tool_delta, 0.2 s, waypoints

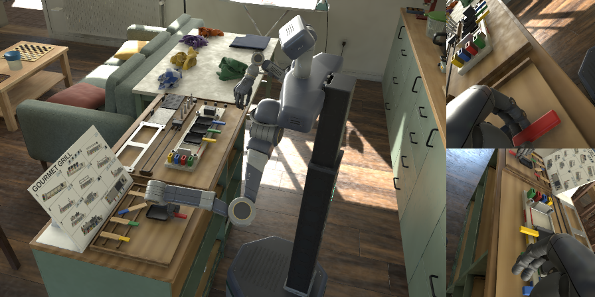R 133 993 1792, 0 100 0, -64 0 -77, 31, tips 14 24 124, 23 69 126, 6 70 125, -10 40 66, -21 39 59. L -163 1124 1144, 0 100 0, -24 0 -97, 12, tips 15 -35 123, 23 -62 125, 7 -62 124, -10 -40 59, -21 -40 53. Base. Camera 1154, 2 58 82, 100 -3 0

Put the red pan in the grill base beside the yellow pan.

R500500500500500500501t500500500i500501500m500500500r500500500l500500500 L500500489500498500488t503475489i499513495m498513494r500499499l500500499 B500500500
